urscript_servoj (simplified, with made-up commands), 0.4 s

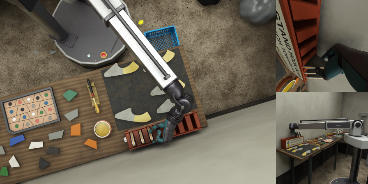R joints 25 84 315 -59 -72 8, 716 -508 974, -67 -54 -52, 70 -69 -18, 10, tips 18 31 122, 14 79 123, 7 33 70, -8 28 65, -16 31 57. Torso joints 698. Base. Camera 623 -453 2144, -4 8 -100, 90 44 0
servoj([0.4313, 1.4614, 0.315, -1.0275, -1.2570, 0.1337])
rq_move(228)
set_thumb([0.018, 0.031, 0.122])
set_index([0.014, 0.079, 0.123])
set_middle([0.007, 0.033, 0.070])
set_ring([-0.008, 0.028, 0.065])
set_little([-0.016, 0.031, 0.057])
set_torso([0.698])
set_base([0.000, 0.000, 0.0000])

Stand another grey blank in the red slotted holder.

servoj([0.4319, 1.4645, 0.314, -1.0262, -1.2571, 0.1305])
rq_move(226)
set_thumb([0.018, 0.030, 0.122])
set_index([0.015, 0.080, 0.123])
set_middle([0.007, 0.032, 0.070])
set_ring([-0.009, 0.028, 0.065])
set_little([-0.017, 0.032, 0.057])
set_base([0.000, 0.000, -0.0001])
